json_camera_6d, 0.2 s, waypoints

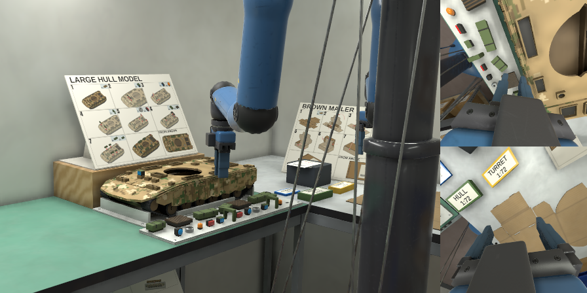R 486 10 1789, -2 99 16, 91 -4 41, 94. L 4 74 1609, -3 99 16, -29 -16 94, 25. Base. Camera 444, 3 -99 -16
{"right": {"position": [0.486, 0.010, 1.789], "rotation": [-0.412, -0.156, 0.898, 0.911, -0.045, 0.411], "gripper": 0.094}, "left": {"position": [0.004, 0.074, 1.609], "rotation": [-0.957, 0.015, -0.289, -0.287, -0.163, 0.944], "gripper": 0.025}, "base": [0.000, 0.000, 0.000]}

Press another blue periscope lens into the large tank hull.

{"right": {"position": [0.486, 0.010, 1.789], "rotation": [-0.412, -0.156, 0.897, 0.911, -0.044, 0.411], "gripper": 0.094}, "left": {"position": [0.054, 0.089, 1.612], "rotation": [-0.848, 0.067, -0.525, -0.529, -0.152, 0.835], "gripper": 0.025}, "base": [0.000, 0.000, 0.000]}
